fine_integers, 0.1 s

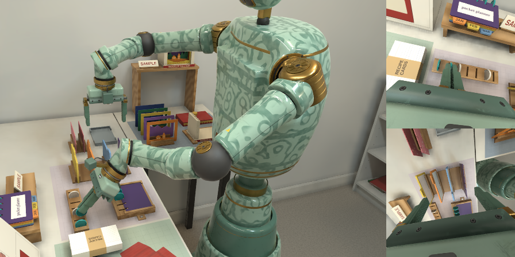R 495 -179 993, 0 0 -100, -100 -8 0, 110. L 598 99 854, 65 5 -76, 8 -100 -1, 3. Base. Camera 628 980 1546, -33 -83 -44, -94 33 8
49450,-17945,99251,23060,-21302,37,11000,59788,9880,85439,-29158,-1086,-10743,326,0,0,0

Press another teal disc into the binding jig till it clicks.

49409,-17943,99279,23063,-21304,50,11000,56547,8742,86457,-29212,-1101,-10664,27,0,5,3
